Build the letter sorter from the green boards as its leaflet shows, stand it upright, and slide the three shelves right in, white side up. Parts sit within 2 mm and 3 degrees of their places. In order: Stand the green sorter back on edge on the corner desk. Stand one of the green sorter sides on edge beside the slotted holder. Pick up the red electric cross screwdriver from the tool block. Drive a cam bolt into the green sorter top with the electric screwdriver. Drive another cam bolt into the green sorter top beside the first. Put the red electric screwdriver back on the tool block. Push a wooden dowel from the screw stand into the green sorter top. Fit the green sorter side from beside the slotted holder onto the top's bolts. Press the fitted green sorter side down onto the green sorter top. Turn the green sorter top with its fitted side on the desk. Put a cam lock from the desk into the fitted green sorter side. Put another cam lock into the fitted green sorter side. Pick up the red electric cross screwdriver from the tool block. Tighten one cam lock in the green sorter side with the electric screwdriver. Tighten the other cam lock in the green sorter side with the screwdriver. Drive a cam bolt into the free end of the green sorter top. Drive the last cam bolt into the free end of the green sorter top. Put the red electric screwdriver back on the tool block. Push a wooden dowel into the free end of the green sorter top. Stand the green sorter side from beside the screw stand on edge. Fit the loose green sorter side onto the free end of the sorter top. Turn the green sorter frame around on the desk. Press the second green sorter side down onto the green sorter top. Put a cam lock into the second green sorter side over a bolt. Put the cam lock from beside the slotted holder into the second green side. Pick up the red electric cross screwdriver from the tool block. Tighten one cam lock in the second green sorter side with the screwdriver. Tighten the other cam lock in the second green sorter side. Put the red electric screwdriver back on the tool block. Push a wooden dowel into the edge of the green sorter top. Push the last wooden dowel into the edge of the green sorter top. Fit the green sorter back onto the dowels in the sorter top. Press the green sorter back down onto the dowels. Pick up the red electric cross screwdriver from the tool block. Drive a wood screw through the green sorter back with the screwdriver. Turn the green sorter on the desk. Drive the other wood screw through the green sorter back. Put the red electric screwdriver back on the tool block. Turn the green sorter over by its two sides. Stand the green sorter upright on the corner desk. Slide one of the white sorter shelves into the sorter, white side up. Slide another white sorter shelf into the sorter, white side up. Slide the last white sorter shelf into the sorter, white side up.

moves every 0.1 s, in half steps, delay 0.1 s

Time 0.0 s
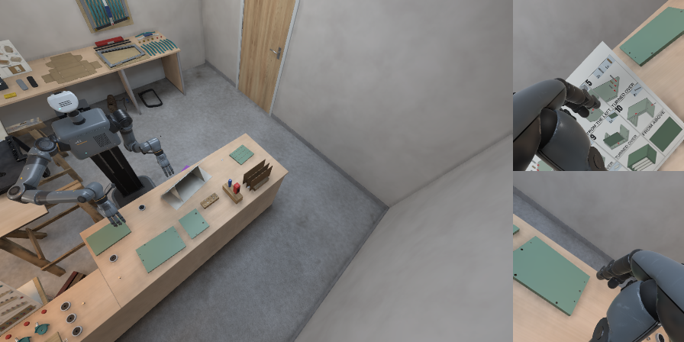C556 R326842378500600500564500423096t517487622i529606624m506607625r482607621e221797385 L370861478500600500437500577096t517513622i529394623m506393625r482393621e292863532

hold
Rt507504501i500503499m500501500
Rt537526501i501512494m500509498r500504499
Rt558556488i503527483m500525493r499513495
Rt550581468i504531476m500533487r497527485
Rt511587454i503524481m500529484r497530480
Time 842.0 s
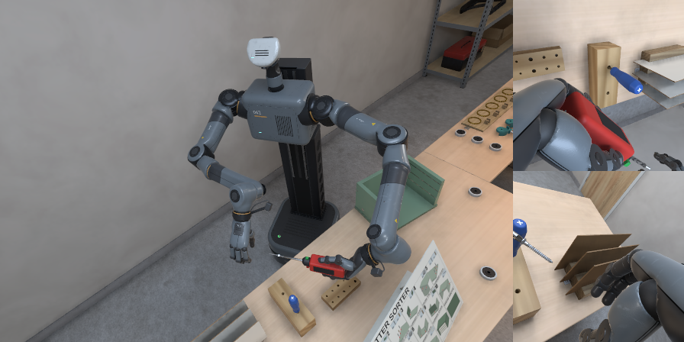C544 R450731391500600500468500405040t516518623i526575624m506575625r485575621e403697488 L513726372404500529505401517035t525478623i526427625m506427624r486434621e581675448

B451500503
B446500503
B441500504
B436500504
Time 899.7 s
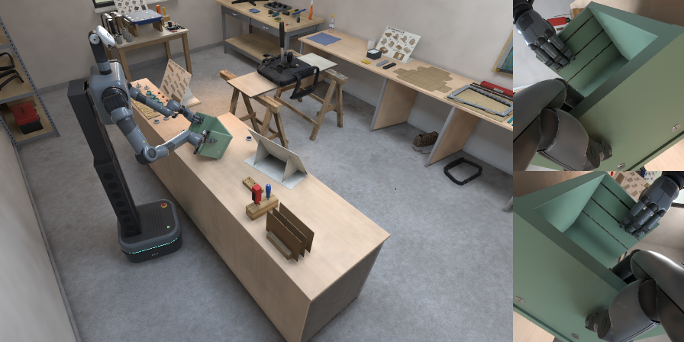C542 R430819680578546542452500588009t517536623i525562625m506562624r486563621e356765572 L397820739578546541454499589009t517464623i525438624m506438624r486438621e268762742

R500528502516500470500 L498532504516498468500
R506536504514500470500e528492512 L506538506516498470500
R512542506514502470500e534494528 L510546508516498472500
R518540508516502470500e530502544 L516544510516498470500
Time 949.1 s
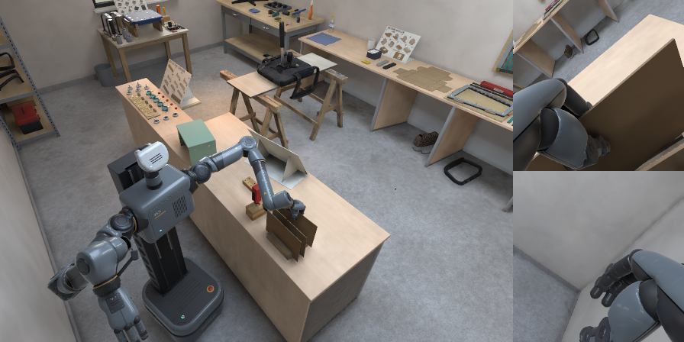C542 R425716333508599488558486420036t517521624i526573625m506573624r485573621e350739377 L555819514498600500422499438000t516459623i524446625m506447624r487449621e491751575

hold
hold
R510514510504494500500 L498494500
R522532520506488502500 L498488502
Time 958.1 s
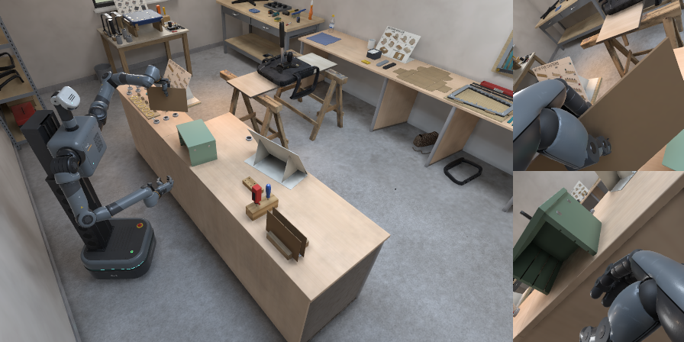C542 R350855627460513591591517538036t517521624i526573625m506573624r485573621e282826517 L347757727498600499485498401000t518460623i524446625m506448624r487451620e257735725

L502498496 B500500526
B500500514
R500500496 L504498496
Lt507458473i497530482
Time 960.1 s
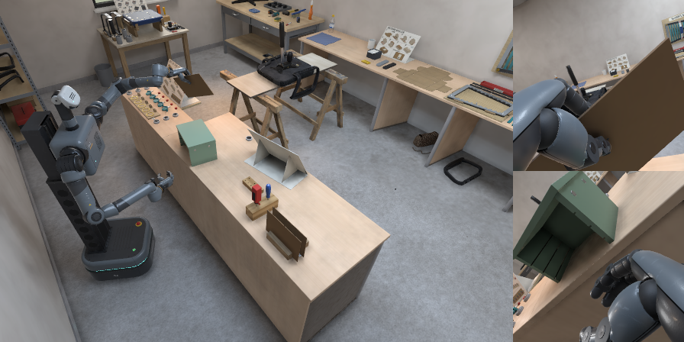C542 R349855633454513588588517544036t517521624i526573625m506573624r485573621e286826519 L398734724558580511449547428000t517460623i524446625m506448624r487451620e279748725

L579460435523532452500
R502500498 L561464421523530448500
L539472410523530446500e524550492
R502500500 L511486396525526446500
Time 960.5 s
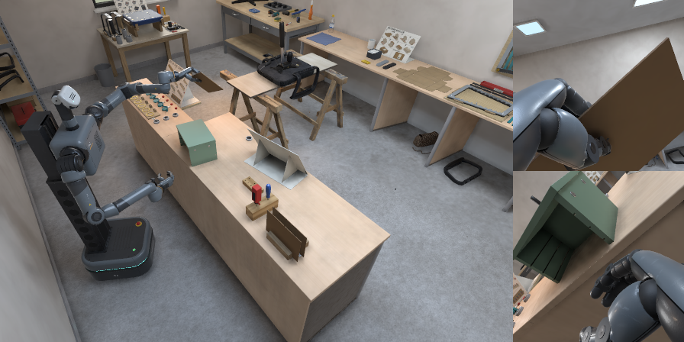C542 R349855633454513588588517544036t517521624i526573625m506573624r485573621e286826519 L414724709585553506457575450000t517460623i524446625m506448624r487451620e286757723

R502498500 L485498390525520448500
R502498498 L459514394523514452500e502580492
L437528403520510456500e486574496
R502500498 L421538415518506460500e474566500
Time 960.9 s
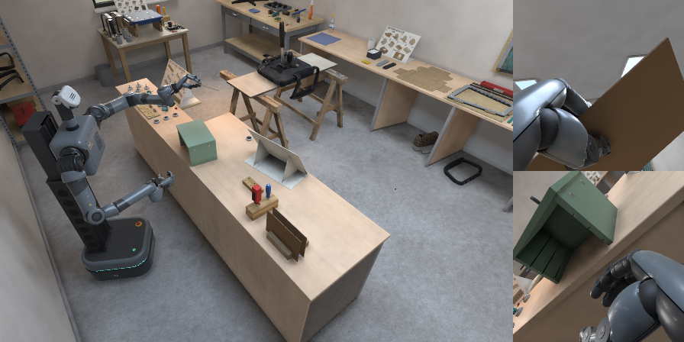C542 R350855633454513588588517544036t517521624i526573625m506573624r485573621e286826519 L410724686598519501482594470000t517460623i524446625m506448624r487451620e286773722

L413548429516502464500e466552504
R502498500 L409558443516498470500e456538510
L405564453514496476500e450530511
R502500498 L404566463512496478500e446526511
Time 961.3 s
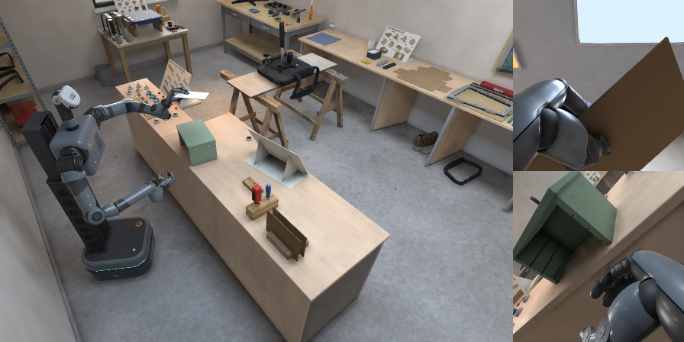C542 R350855633454513588588517544036t517521624i526573625m506573624r485573621e287826519 L393733673600497502503598481000t517460623i524446625m506448624r487451620e280780723

R502500498 L406572471512494480500e448520509
L408578479510494482500
R502500500 L410580487510492486500
R502500498 L410582493510490488500
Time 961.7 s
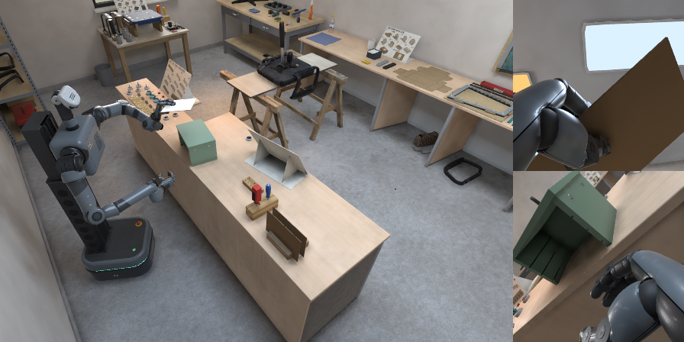C542 R351855632454513588588517544036t517521624i526573625m506573624r485573621e287826519 L370750666598481506519598492000t517460623i524446625m506448624r487451620e265786725

L412584497508490488500
R502500498 L416588501508490490500e454506503
L420592505508490492500
L424594511508490494500
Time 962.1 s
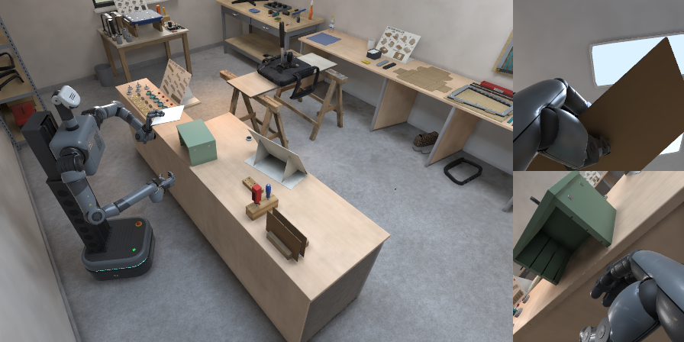C542 R351855632454513588588517544036t517521624i526573625m506573624r485573621e287826519 L352769666596473513527596501000t517460623i524446625m506448624r487451620e254788726

R502500500 L428596513506488494500
L432598515506488496500
R502500498 L438602517506488500500
L446606519506486500500
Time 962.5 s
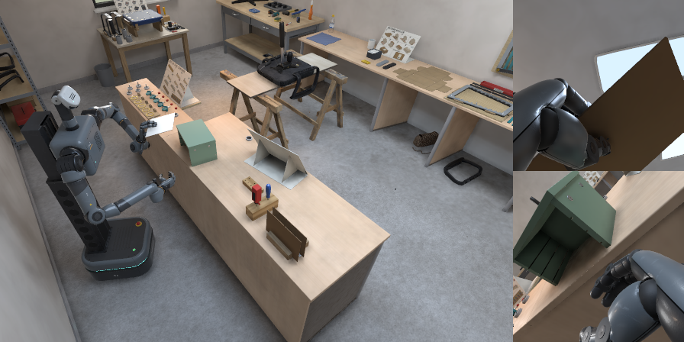C542 R352855632454513588588517544036t517521624i526573625m506573624r485573621e287826519 L336790669593470519529595508000t517460623i524446625m506448624r487451620e246793723

L452608521504486502500
L462612520502486506500t507458474i497531481r500505497
R502500500 L474614518502486508500e476552464
L490616514502486512500e479560454
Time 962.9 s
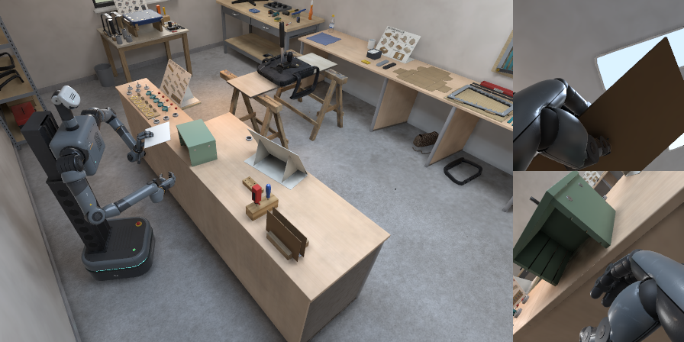C542 R352855632454513588588517544036t517521624i526573625m506573624r485573621e287826519 L327811673592471527527595513000t517460623i524446625m506448624r487451620e242800719

L504616510500484514500e491562450
R500500498 L522612504498486518500
L538606498496486520500
L548594493494488520500
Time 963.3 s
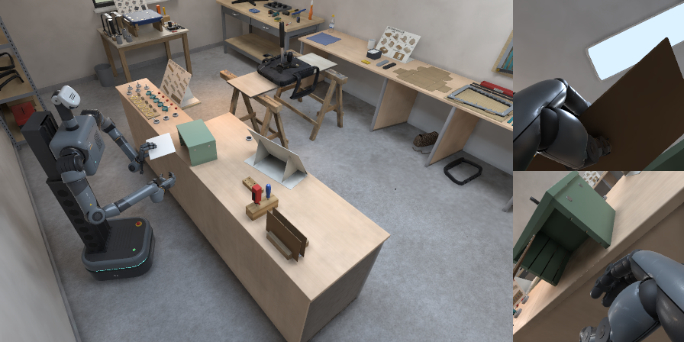C542 R352855632454513588588517544036t517521624i526573625m506573624r485573621e287826519 L329840676591481537514598516000t517460623i524446625m506448624r487450620e242817705

R502500500 L550582491494490520500
L540558492496494516500
L526538494496496510500
L512518496
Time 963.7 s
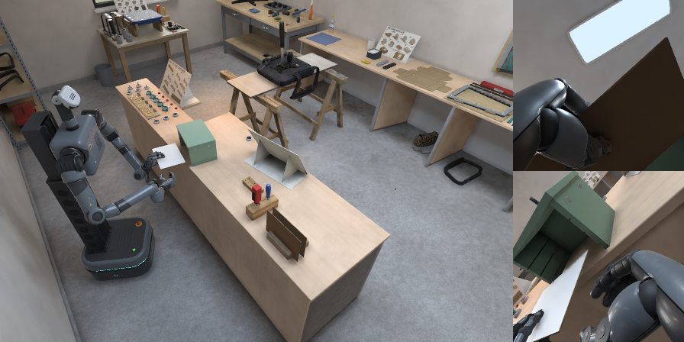C542 R352855632454513588588517544036t517521624i526573625m506573624r485573621e288826520 L339856675590493544502599513000t517460623i524446625m506448624r487450620e248824697

hold
L500498500500500502500
hold
hold
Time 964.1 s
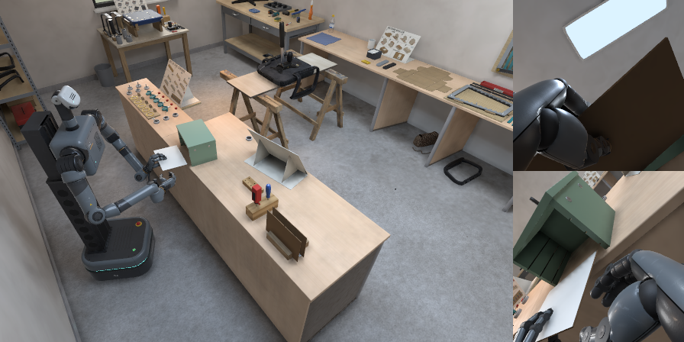C542 R352855632454513588588517544036t517521624i526573625m506573624r485573621e288826520 L340858674589495545500599512000t517460623i524446625m506448624r487450620e248824696

L504500502502502498500
L510500506506504498500
L512500506506506498500
L512500506506506496500
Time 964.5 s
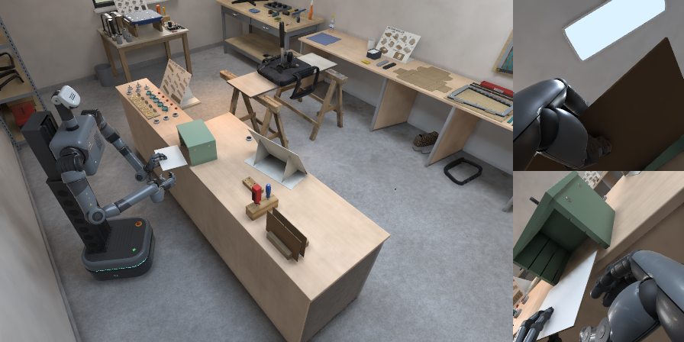C542 R352855632454513588588517544036t517521624i526573625m506573624r485573621e288826520 L341858675590493543501599514000t517460623i524446625m506448624r487450620e249823697

L512500504506506496500
L510500504504504498500
L506500504502502498500
hold
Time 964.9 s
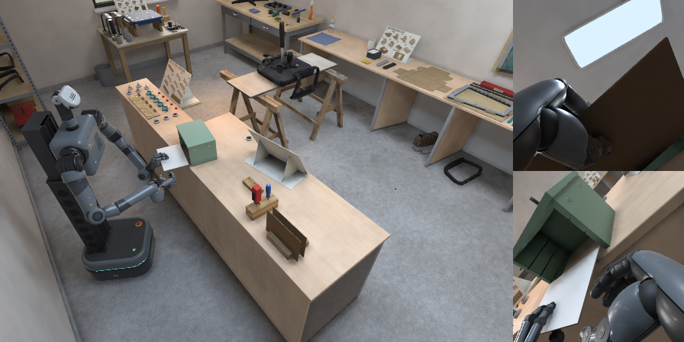C542 R352855632454513588588517544036t517521624i526573625m506573624r485573621e288826520 L343858676592490539503598518000t517460623i524446625m506448624r487450620e252823697

L500500498500500500500
hold
L500500500t508459475r500504498
L502500502
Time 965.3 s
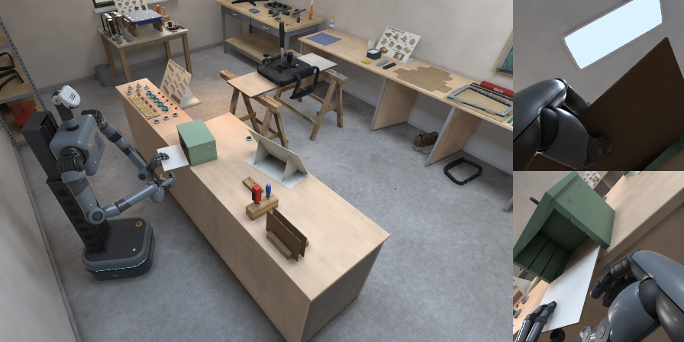C542 R352855632454513588588517544036t517521624i526573625m506573624r485573621e288826520 L344858676592490539504598518000t517460623i524446625m506448624r487450620e252823697

L504500504
L506500506
L508500506
L504500506
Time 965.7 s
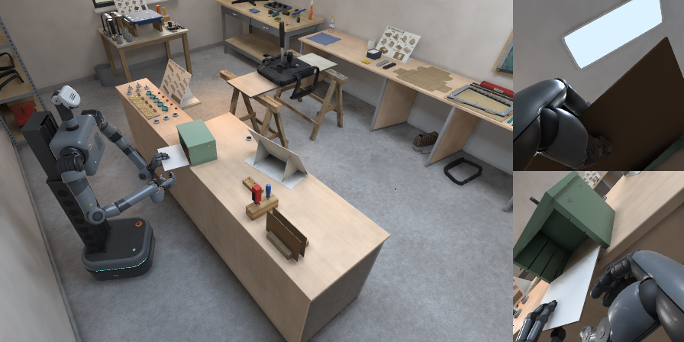C542 R352855632454513588588517544036t517521624i526573625m506573624r485573621e288826520 L345858677592490539504598518000t518460623i524446625m506448624r487450620e253823697

L500498508
hold
hold
hold
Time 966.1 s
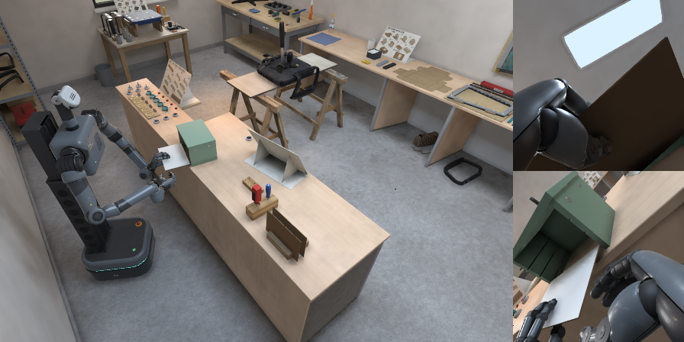C542 R352855632454513588588517544036t517521624i526573625m506573624r485573621e288826520 L345858678592490539504598518000t518460623i524446625m506448624r487450620e253823698

hold
L500498498500498500500
hold
L500498498498498498500
hold
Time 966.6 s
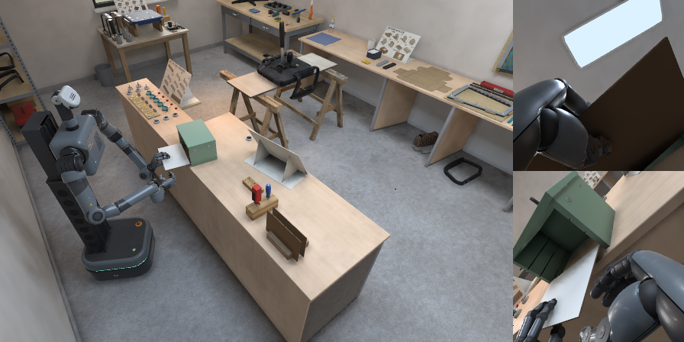C542 R352855632454513588588517544036t517521624i526573625m506573624r485573621e288826520 L345858678591490540503598517000t518460623i524446625m506448624r487450620e252823698

L502498500
hold
L502500500502498500500
hold
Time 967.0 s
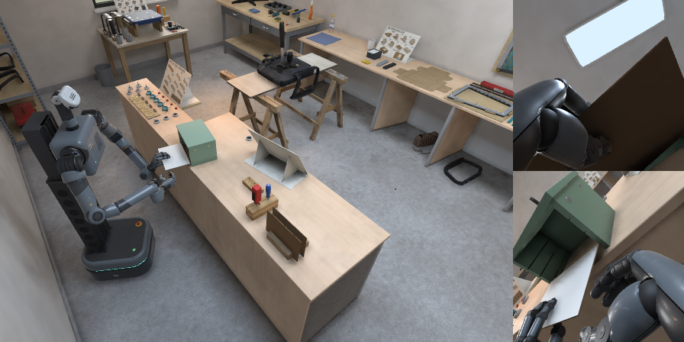C542 R352855632454513588588517544036t517521624i526573625m506573624r485573621e288826520 L345858678591489541504598517000t518460623i524446625m506448624r487450620e253824697

L502500500
L502500500
L502500500
L502500500
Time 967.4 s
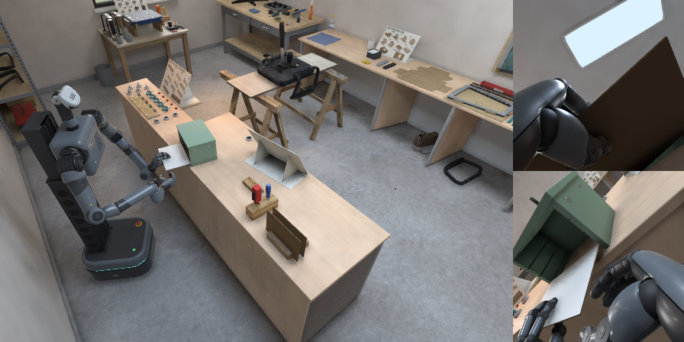C542 R352855632454513588588517544036t517521624i526573625m506573624r485573621e288826520 L346858678591489541504598518000t518460623i524446625m506448624r487450620e253824697

hold
L502498500500498500500
L502498500
L502498500
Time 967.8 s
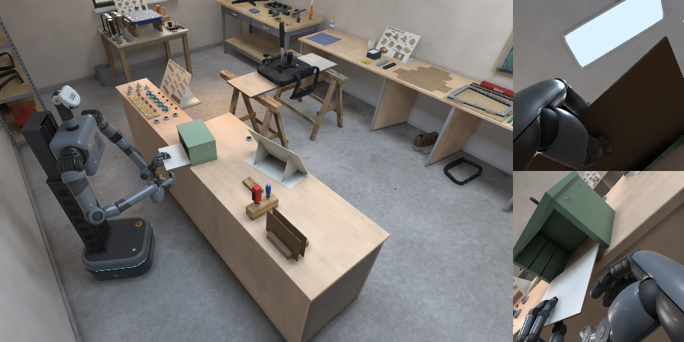C542 R352855632454513588588517544036t517521624i526573625m506573624r485573621e288826520 L346858678590489542503598518000t518460623i524446625m506448624r487450620e253824696

hold
L502498500
L502500500
L502500500
L502500500
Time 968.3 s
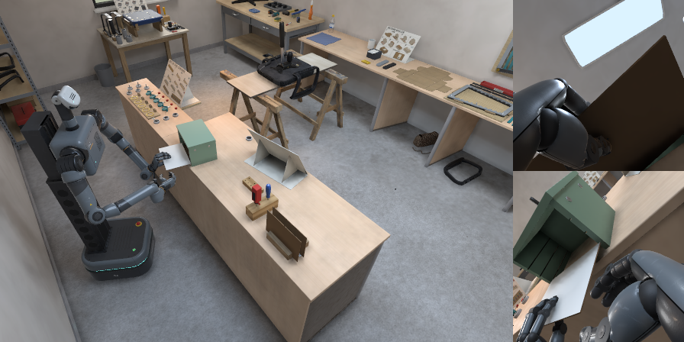C542 R352855632454513588588517544036t517521624i526573625m506573624r485573621e288826520 L347858678590489542504598518000t518460623i524446625m506448624r487450620e254824696

L502500500
L502500500
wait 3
L498500498500498500500
L496500496
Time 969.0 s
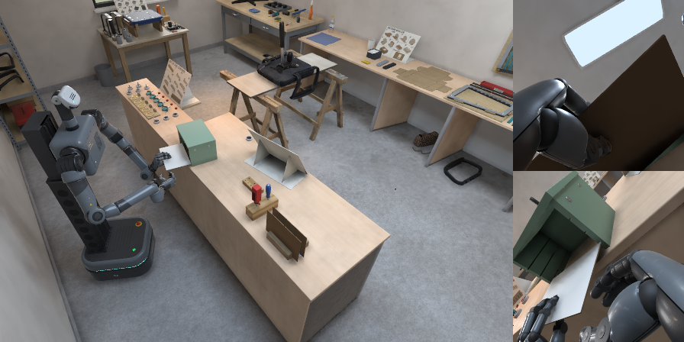C542 R352855632454513588588517544036t517521624i526573625m506573624r485573621e288826520 L347858678590489542503598518000t518460623i524446625m506448624r487450620e254824696

L494500498
L494500500
L494498502502498500500
L494498504
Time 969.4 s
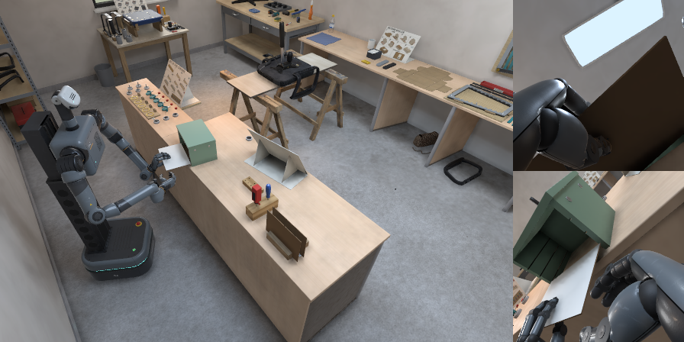C542 R352855632454513588588517544036t517521624i526573625m506573624r485573621e288826520 L346858678590490542503598518000t518460623i524446625m506448624r487450620e253824696

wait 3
Lt507459475i497532480m500514491
L502500500
L502500500500498500500
L502500502
